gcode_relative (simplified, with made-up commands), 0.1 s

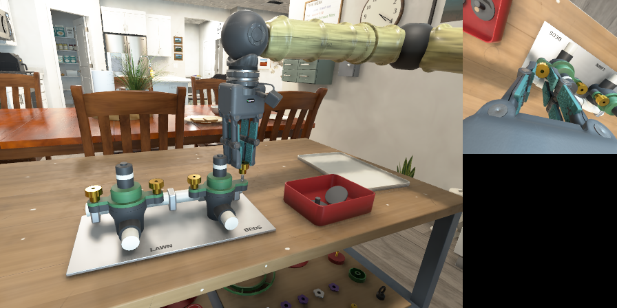R 642 119 933, 0 0 -100, -3 100 0, 23. Camera 221 424 1105, 79 -53 -31, -55 -83 4

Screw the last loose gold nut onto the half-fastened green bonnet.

G91 G1 X0.1 Y-0.1 Z-1.9 A0.0 B0.0 C0.0 S19.2
